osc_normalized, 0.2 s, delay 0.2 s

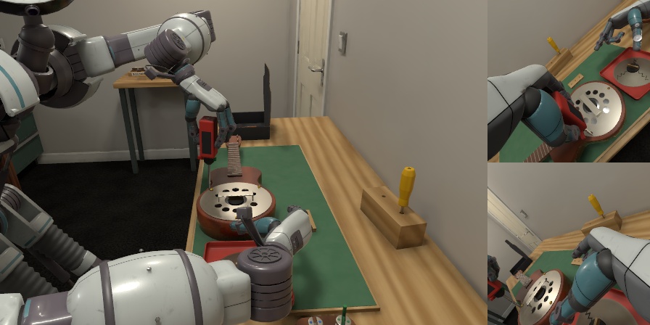R 672 -245 151, -40 85 -34, 91 42 0, 80, tips 21 -11 152, 21 126 154, 9 54 93. L 531 6 235, -4 0 -100, -98 21 3, 36, tips 22 -27 153, 30 -83 155, 6 -83 155. Base. Camera 641 -881 585, -2 90 -43, 100 1 -2

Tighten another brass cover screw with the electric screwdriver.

[0.000, 0.000, 0.000, 0.000, 0.000, 0.000, -0.34, 0.000, 0.000, 0.000, 0.000, 0.000, 0.000, 0.000, 0.000, 0.000, -0.004, 0.005, 0.040, -0.001, -0.010, 0.000, 0.65, 0.000, 0.000, 0.000, 0.000, 0.000, 0.000, 0.000, 0.000, 0.000, 0.000, 0.000, 0.000]
